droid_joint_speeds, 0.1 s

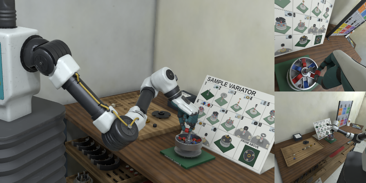R joints 9 44 107 7 -106 78, 401 -523 134, 1 0 -100, 21 -98 1, 3, tips 16 33 124, 16 57 125, 7 45 62, -10 43 56, -22 42 51. Torso joints 398. Base. Camera -938 -1050 761, 82 47 -32, 51 -86 4

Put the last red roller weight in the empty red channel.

[-0.12, -0.15, -0.17, -0.16, 0.26, 0.01, 1.00, 0.000, 0.000, 0.000, 0.000, 0.000, 0.000, 0.000, 0.000, 0.000, 0.000, 0.000, 0.000, 0.000, 0.000, 0.000, 0.000, 0.000, 0.000, 0.00]
